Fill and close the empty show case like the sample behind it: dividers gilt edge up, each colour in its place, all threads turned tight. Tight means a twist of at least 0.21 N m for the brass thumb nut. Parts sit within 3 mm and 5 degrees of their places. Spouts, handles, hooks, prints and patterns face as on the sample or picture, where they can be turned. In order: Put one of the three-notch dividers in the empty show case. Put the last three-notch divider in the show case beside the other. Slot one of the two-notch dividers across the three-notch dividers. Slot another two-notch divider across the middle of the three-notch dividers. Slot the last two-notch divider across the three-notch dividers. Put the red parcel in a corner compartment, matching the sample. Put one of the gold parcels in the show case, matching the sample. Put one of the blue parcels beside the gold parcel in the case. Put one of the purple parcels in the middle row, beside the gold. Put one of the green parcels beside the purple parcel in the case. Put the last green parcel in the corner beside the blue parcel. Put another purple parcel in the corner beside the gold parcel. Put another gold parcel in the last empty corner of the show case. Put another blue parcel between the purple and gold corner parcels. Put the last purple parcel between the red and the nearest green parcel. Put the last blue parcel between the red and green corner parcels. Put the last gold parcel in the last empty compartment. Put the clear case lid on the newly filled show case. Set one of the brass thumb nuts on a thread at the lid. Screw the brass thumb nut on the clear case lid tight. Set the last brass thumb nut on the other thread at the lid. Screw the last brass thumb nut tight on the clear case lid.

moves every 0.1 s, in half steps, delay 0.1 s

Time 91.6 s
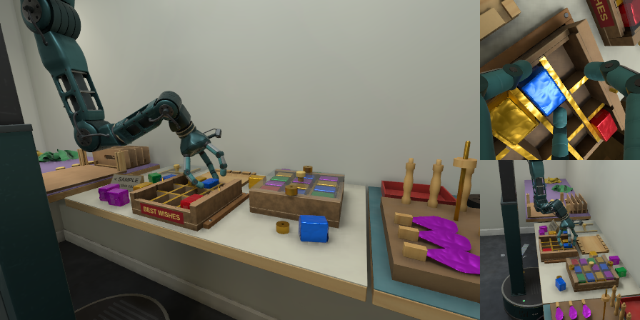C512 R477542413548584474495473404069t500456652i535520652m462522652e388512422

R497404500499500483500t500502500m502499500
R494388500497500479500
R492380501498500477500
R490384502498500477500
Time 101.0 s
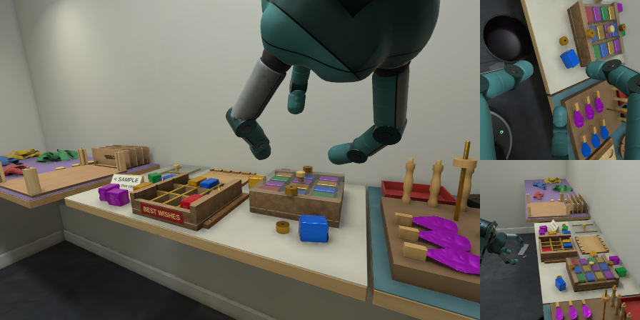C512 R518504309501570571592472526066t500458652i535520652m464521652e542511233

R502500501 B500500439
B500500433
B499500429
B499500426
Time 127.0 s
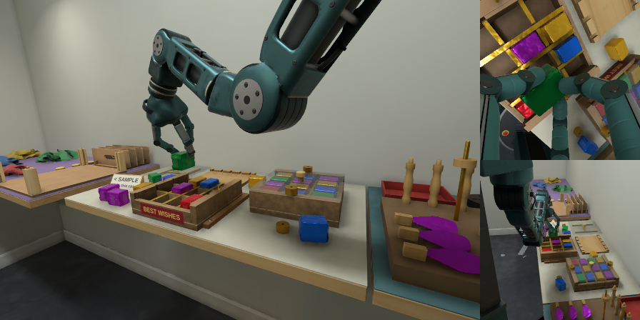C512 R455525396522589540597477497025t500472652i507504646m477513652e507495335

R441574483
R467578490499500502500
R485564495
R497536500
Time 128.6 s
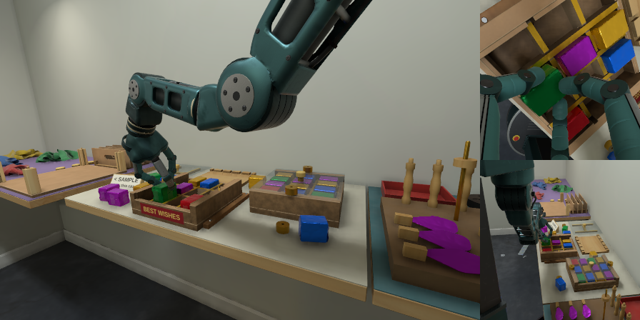C512 R449543394522589539597477497025t500472652i507504646m477513652e505495333

R497526503
R497522503
R500520503
R499514504
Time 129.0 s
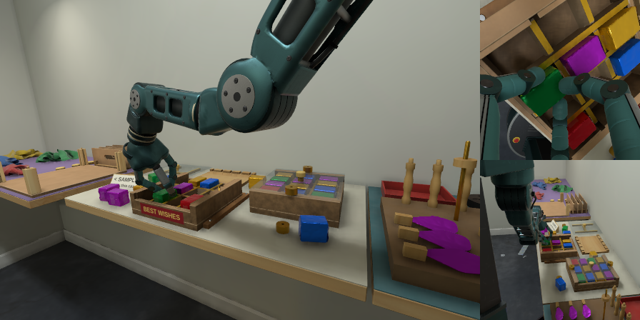C512 R449547394522589539597477497025t500472652i507504646m477513652e505495332

hold
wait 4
R496504502
hold
hold
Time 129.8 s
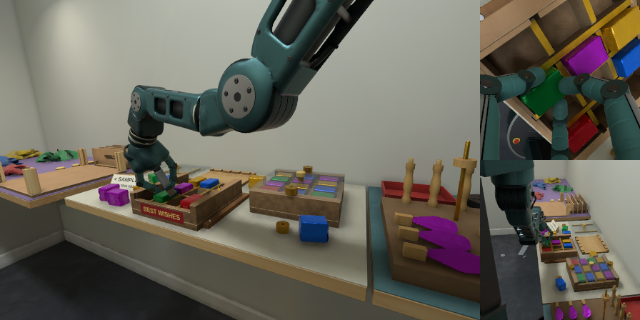C512 R449548394522589539597477497025t500472652i507504646m477513652e505495333

hold
Rt500506498m509495497
Rt500502499m502499499
Rt500499500i501500500m499500500
Rt500499500i502501500m499501500
Rt500498500m499501500
Rt500498500i503502501m498501500
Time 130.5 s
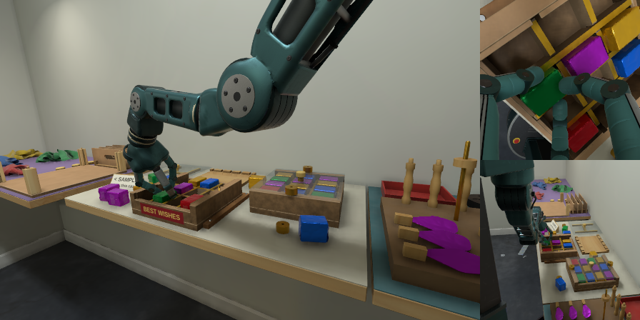C512 R449548394522589539597477497029t500470652i508505646m475515652e505495333

Rt500495500i509505503m496502500
Rt500494500i516509504m496502500
Rt500494500i516509504m498501500
Ri512507503
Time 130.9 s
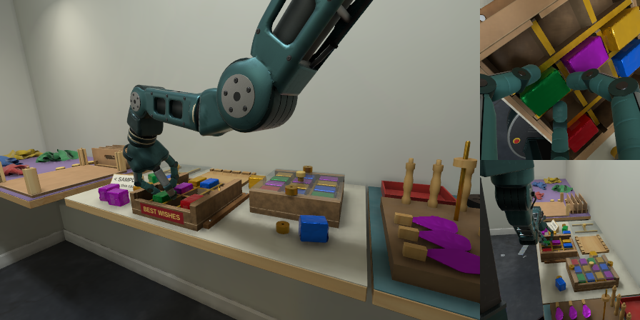C512 R449548394522589539597477497045t500464652i521512650m471516652e505495333

R497496503t500501500i507504502
R497464500500498500500t500504500
R497430497500494500500i502501501
R494404489500488500500
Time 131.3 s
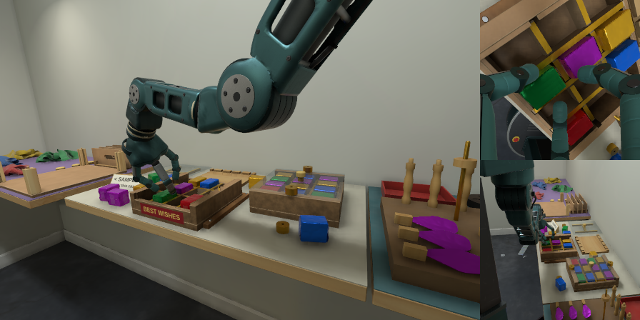C512 R449537393521589540597477500048t500467652i527516652m472516652e505495333

R490392478498484499500
R486392461498482499500
R480402443498482499500
R475416425498480499500
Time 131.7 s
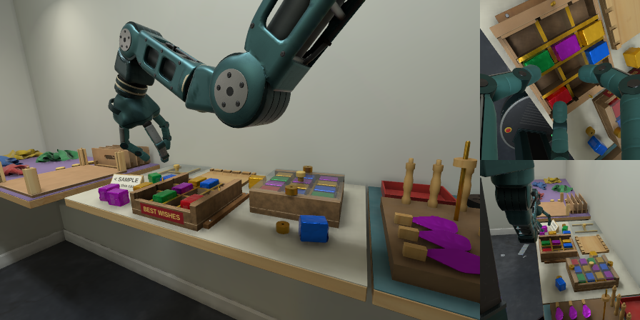C512 R445514383515589542597478513048t500467652i528516652m472516652e502493332

R470436410498480499500
R464458398498480499500
R463474391501480498500
R462490388501482498500
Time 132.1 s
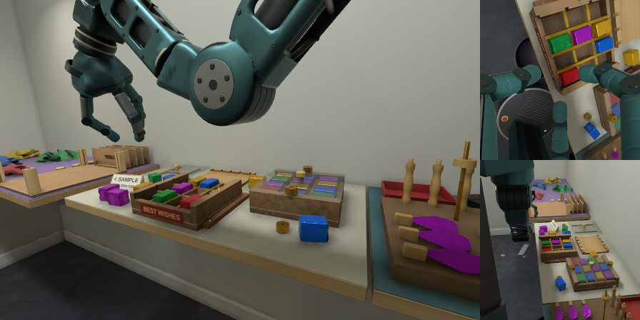C512 R438505360508589545593477528048t500467652i528516652m472516652e496492323

R464500392498486499500
R470504410498490499500
R479502436500494500500
R488502471
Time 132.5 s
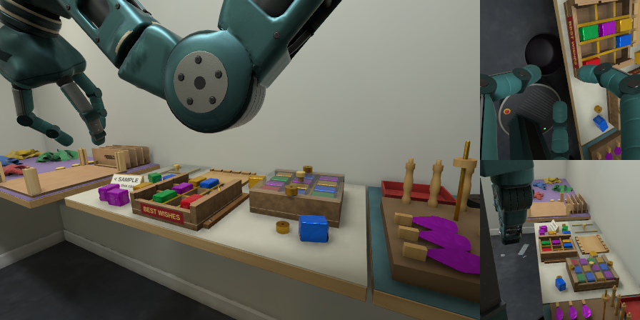C512 R433505343506589546591477534048t500467652i528516652m472516652e493493313

R497504495
hold
hold
R497502503 B500500499
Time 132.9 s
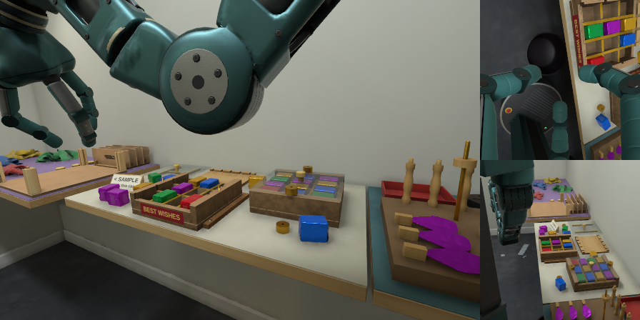C512 R432505342506589545591477534048t500467652i528516652m472516652e493493313

B499500495
B498500488
B497500480
B496500473
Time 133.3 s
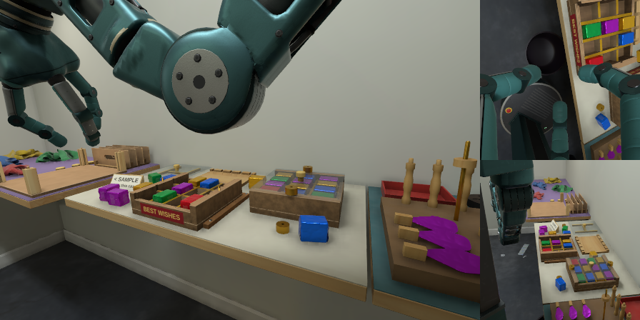C512 R434505345507589545592477531048t500467652i528516652m472516652e494493314

B495500466
R500504503 B494500459
B492500453
R499502504 B491500447
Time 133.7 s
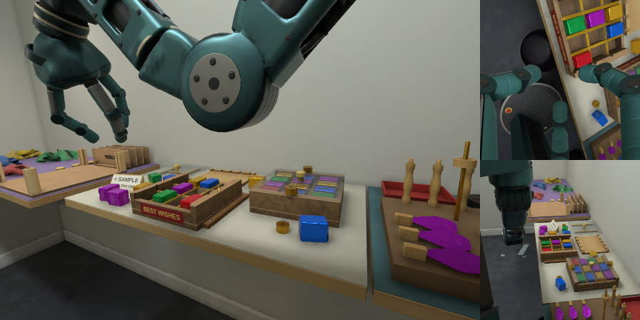C512 R443505356512589544595477520048t500467652i528516652m472516652e499493318

R500502503 B491501441
B491501437
B490501433
B488501428
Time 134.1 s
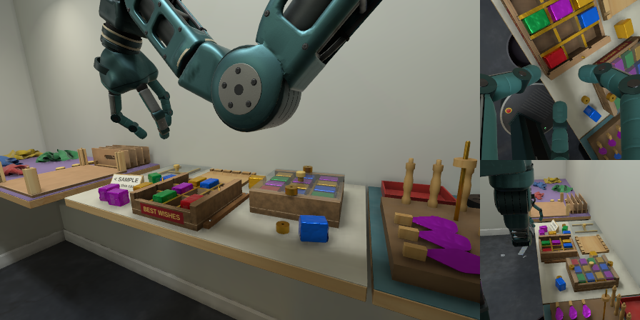C512 R460505373521589540597477502048t500467652i528516652m472516652e507493322

R499496492 B487501424
B487501421
B487501419
R503502505 B487501418
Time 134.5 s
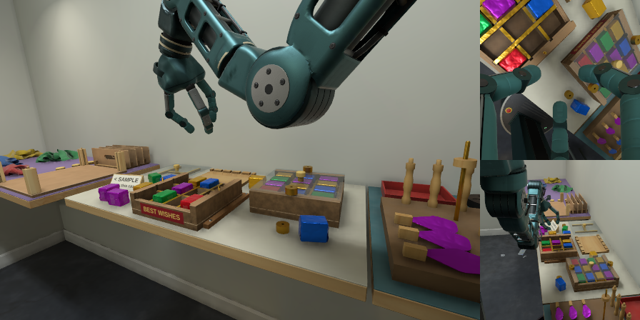C512 R488505386531589534594477476048t500467652i528516652m472516652e519493326

B487501417
B487501416
B487501416
B487501418
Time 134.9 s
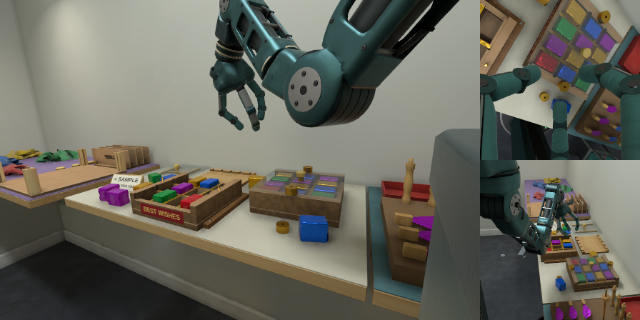C512 R514505393537589526586477455048t500467652i528516652m472516652e532493327

B487501419
B488501422
B488501424
R500500500 B489501427
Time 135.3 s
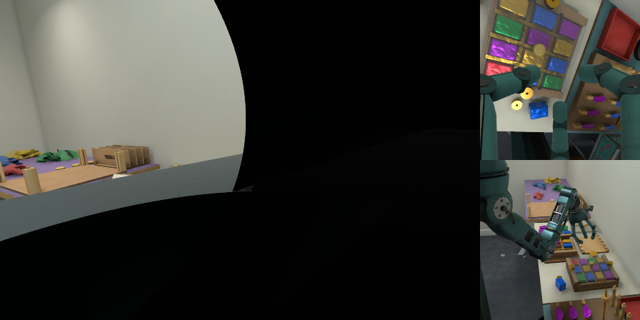C512 R545505393543589515572477434048t500467652i528516652m472516652e544493325

B490501433
B490501437
R499500502 B491501442
B492501448
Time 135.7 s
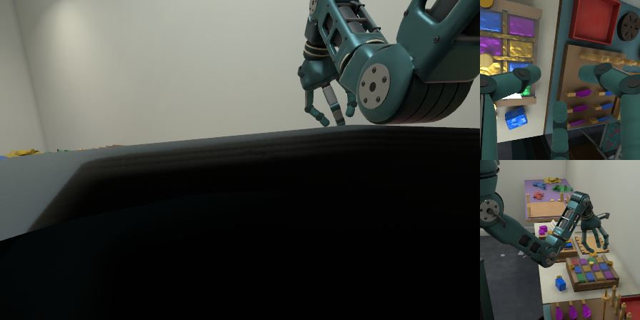C512 R564505388545589508560477423048t500467652i528516652m472516652e553493321

B493501454
R500500500 B494501461
B495501467
B496501474
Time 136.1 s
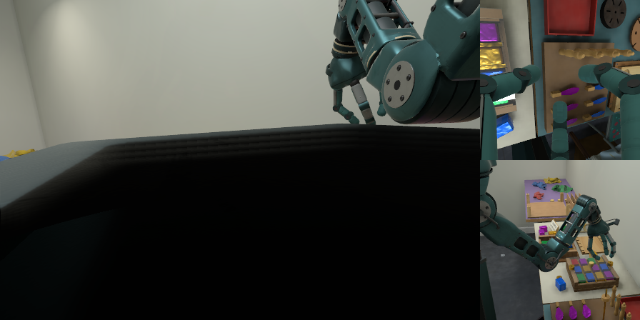C512 R579505383545589502549477416048t500467652i528516652m472516652e558493318

B497501481
R499500502 B498501489
R497500500 B499501495
B497501496
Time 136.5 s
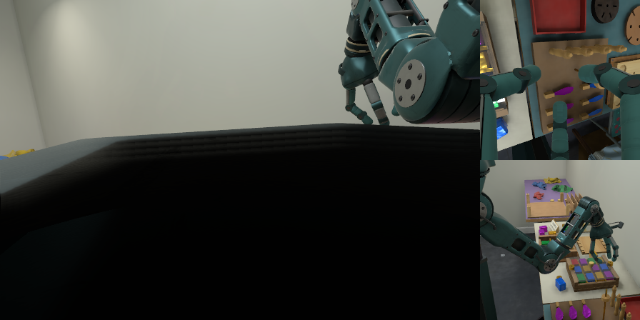C512 R581505381545589501546477414048t500467652i528516652m472516652e559493317

B491501490
B484501483
B477501479
R497498497 B471501474
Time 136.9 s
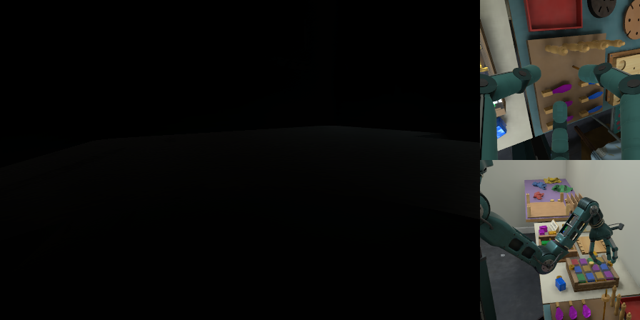C512 R583505377545589498542477412048t500467652i528516652m472516652e557493314

B465501468
B460501462
B454502455
B449502448
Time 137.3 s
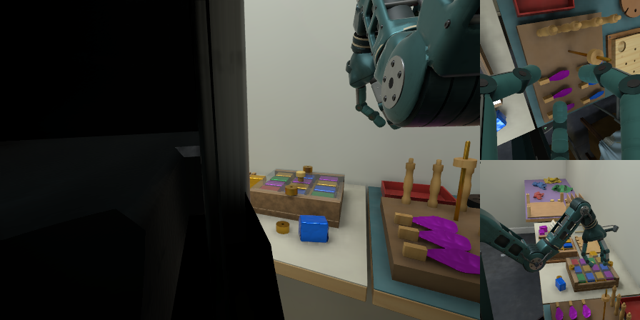C512 R581505367545589492531477408048t500467652i528516652m472516652e547493307

R498498499 B445503444
B441503439
B438504435
B435504432
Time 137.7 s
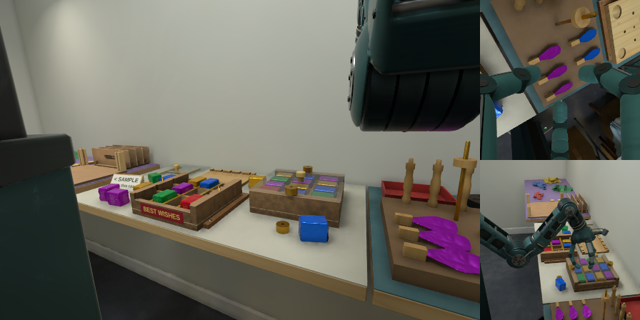C512 R575505351543589484513477404048t500467652i528516652m472516652e531493299

B432504429
B429505427
B428505424
B428505424
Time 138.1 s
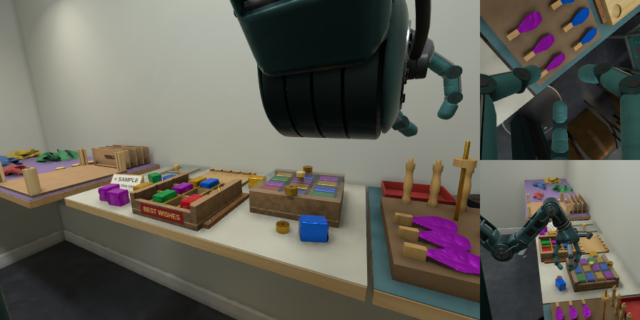C512 R564505333537589474488477403048t500467652i528516652m472516652e511493294

B428505424
R502502501 B428506424
B428506425
B430505428
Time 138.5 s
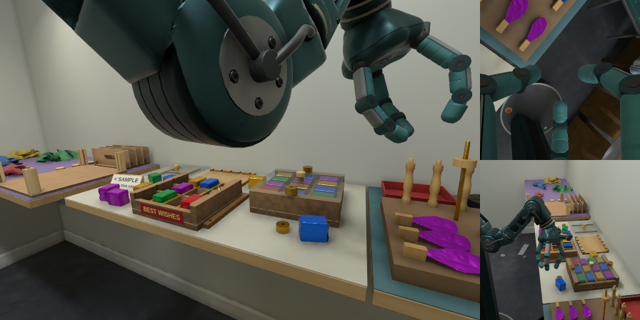C512 R552505320531589467468477408048t500467652i528516652m472516652e490493292

B432505431
B435505433
B438504436
B442504442
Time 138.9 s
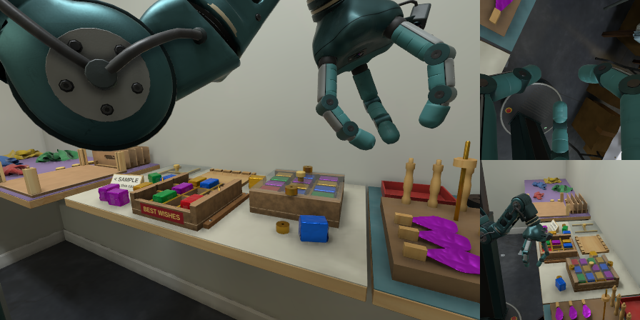C512 R537505310524589461450477417048t500467652i528516652m472516652e470493296

B446503446
B450503451
B455503456
B460502462
